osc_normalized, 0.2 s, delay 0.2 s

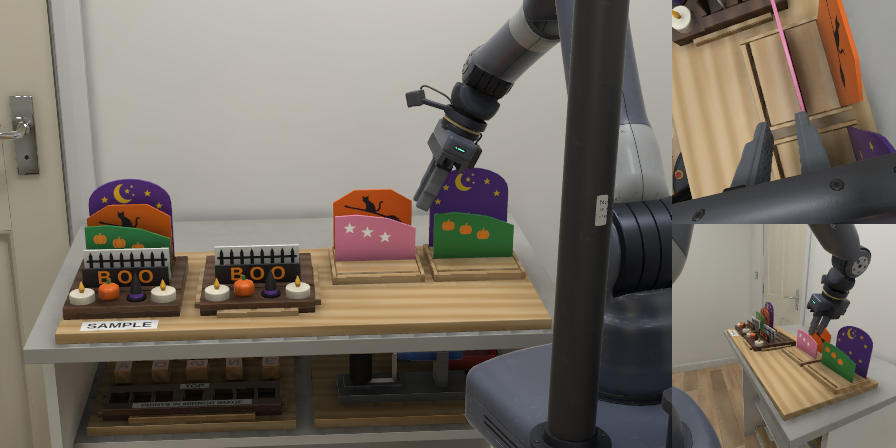R 542 51 141, 13 42 -90, 95 -31 0, 23. Camera -976 774 708, 88 -33 -34, -36 -93 -1

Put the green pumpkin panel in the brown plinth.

[-0.021, -0.175, -0.020, 0.007, -0.003, 0.000, 0.58]
